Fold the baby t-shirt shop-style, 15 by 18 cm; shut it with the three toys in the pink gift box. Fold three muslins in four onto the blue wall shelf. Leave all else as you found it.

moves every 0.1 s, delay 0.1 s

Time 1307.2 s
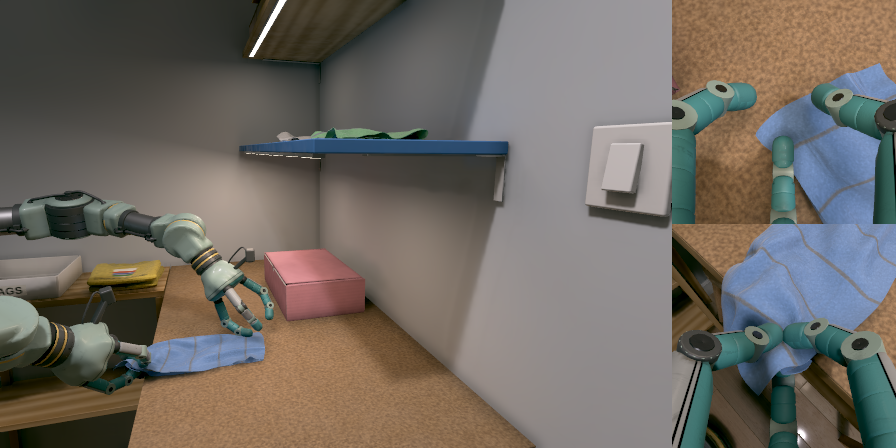C510 R414594418537557573564541435002t500490644i508503643m492504643e388542307 L459591454564575484514467407045t500531647i527485647m474484646e352538479

L507501492
L507501492
L506501493m494499502
L504501494
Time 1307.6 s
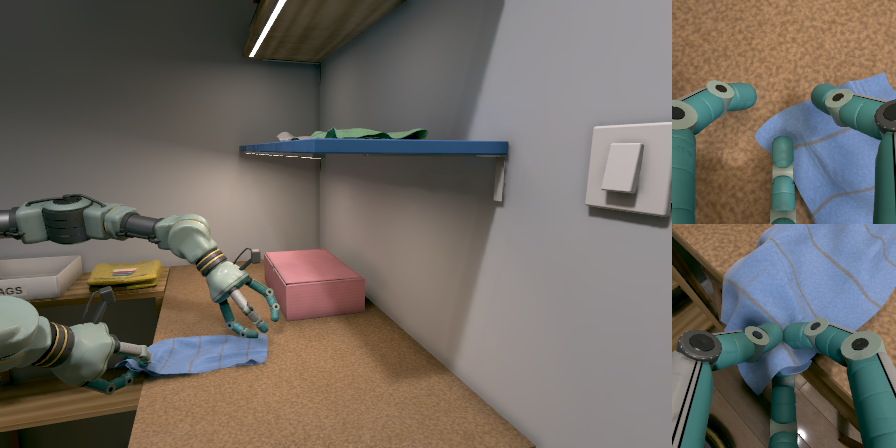C510 R414594418537557573564541435002t500490644i508503643m492504643e388542307 L462591452564575484514467407045t500531647i527485647m475484646e355540474

L502501496
hold
Lm494500502
hold
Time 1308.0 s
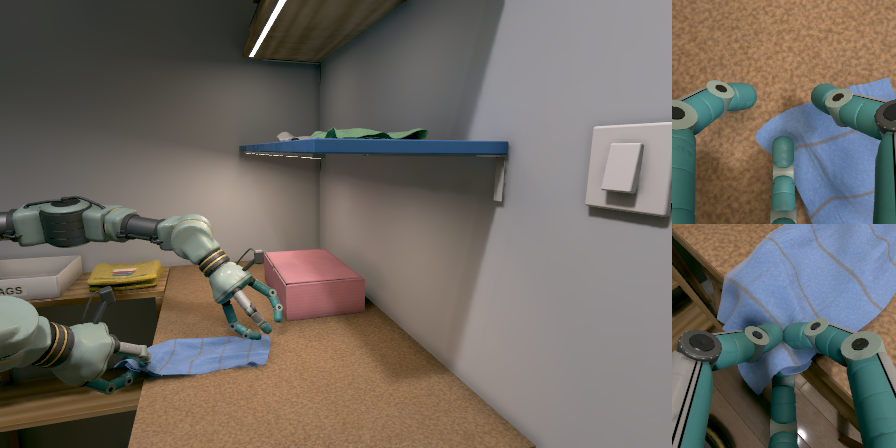C510 R414594418537557573564541435002t500490644i508503643m492504643e388542307 L464590451564575484514467407045t500531647i527485647m474484647e356541470

hold
L498497498
L498492498499499499500m494499501
L495485498
L491480499m497500500
L481480499499501499500m503500499
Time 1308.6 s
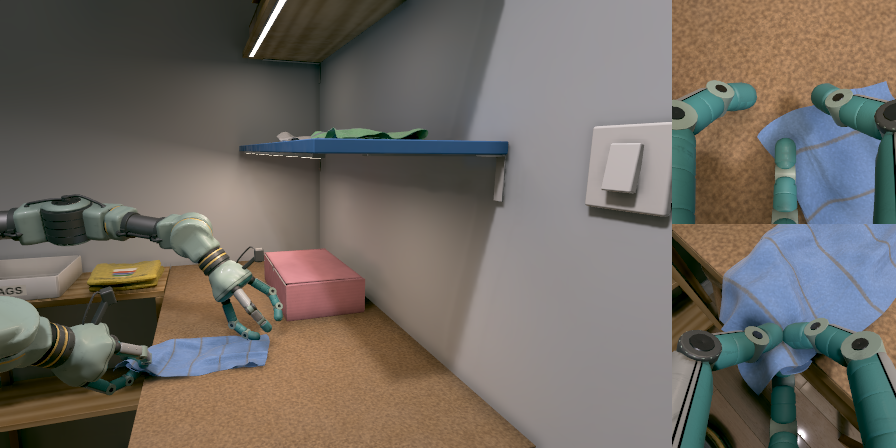C510 R414594418537557573564541435002t500490644i508503643m492504643e388542307 L464587450565574484515467407049t500531647i527485647m469484648e355537473

L472485499499502499500m505501499
L463489498499504499500
L457493496500505499500
L456495494500505499500
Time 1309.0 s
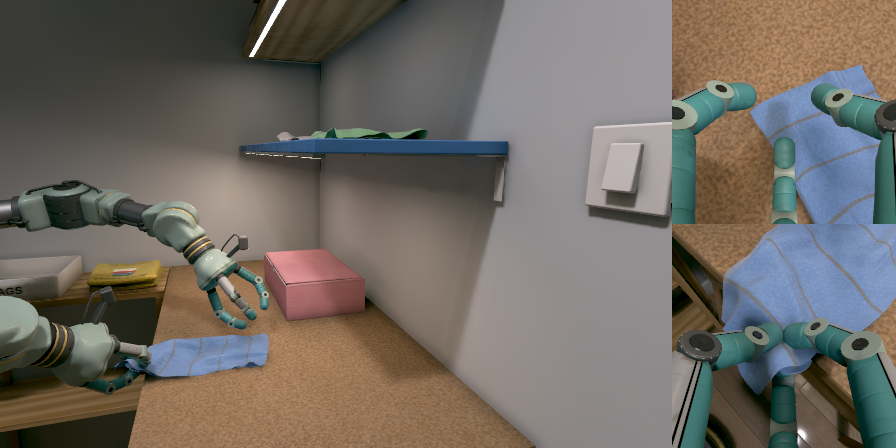C510 R414594418537557573564541435002t500490644i508503643m492504643e388542307 L455583449565573482512466407046t500531647i527485647m472485647e350532483

L457498492500504499500
L460499490499504499500
L462501489499504500500
L464501487499504500500
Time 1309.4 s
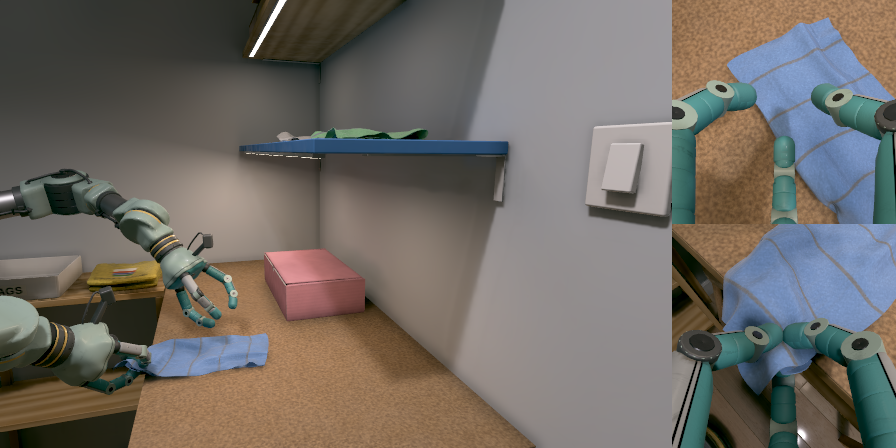C510 R414594418537557573564541435002t500490644i508503643m492504643e388542307 L439582447566572478507466406046t500531647i527485647m473485647e341526496

L465503486500504500500
L468505486500505500500
L474507487500505500500
L482508490
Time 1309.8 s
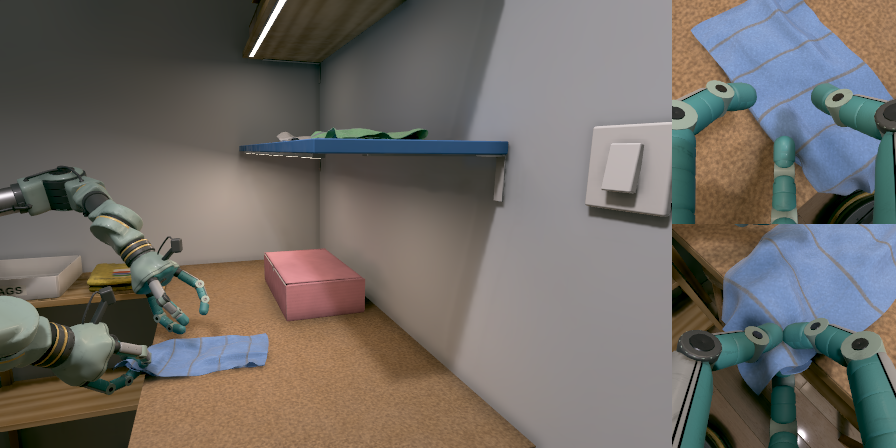C510 R414594418537557573564541435002t500490644i508503643m492504643e388542307 L425584441565572474500465406046t500531647i527485647m473485647e335526503

L488507493500503500500
hold
L497501498
hold
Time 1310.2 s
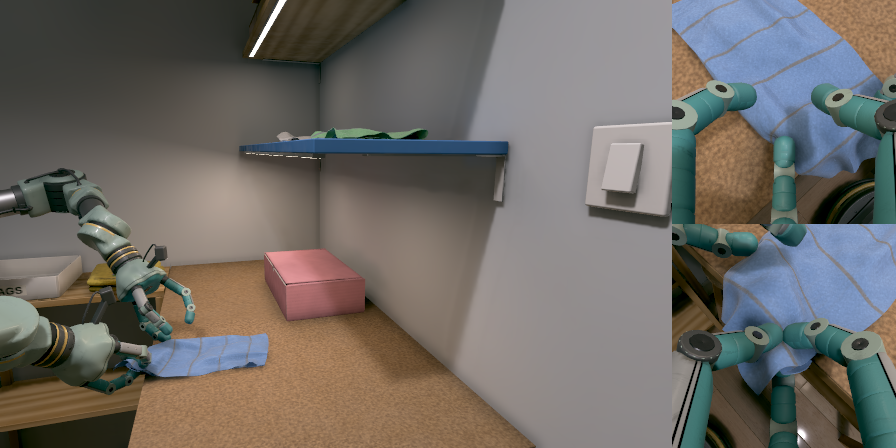C510 R414594418537557573564541435002t500490644i508503643m492504643e388542307 L421586439564572472497465406046t500531647i527485647m473485647e335527504

hold
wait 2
L499501500
L498502499
L498503499
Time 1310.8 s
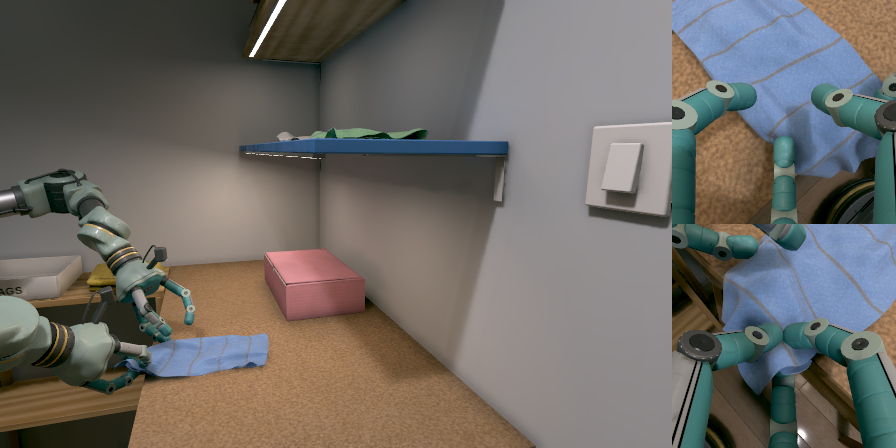C510 R414594418537557573564541435002t500490644i508503643m492504643e388542307 L421587439564572472497465406046t500531647i527485647m473485647e335527503

L498503498
L499503499
L499503499
L499503499
